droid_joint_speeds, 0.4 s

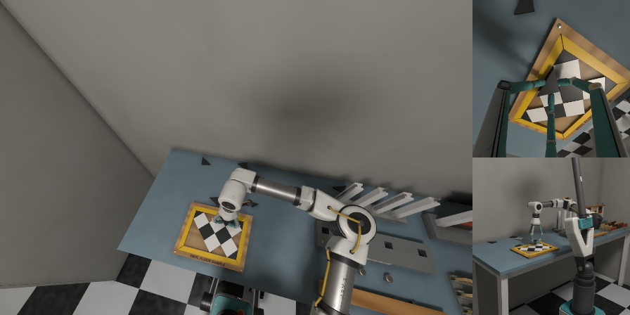R joints 120 17 -94 101 -73 82 82, 459 104 41, -5 11 -99, -100 -2 5, 30, tips 0 -21 199, 18 11 199, -19 10 199. Torso joints 161. Base. Camera 280 13 861, 54 13 -83, 23 -97 0

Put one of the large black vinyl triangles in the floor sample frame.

[0.00, -0.01, 0.00, 0.00, 0.00, 0.00, 0.00, 0.91, 0.000, 0.000, 0.000, 0.000, 0.000, 0.000, 0.000, 0.000, 0.000, 0.000, 0.000, 0.000, 0.000]
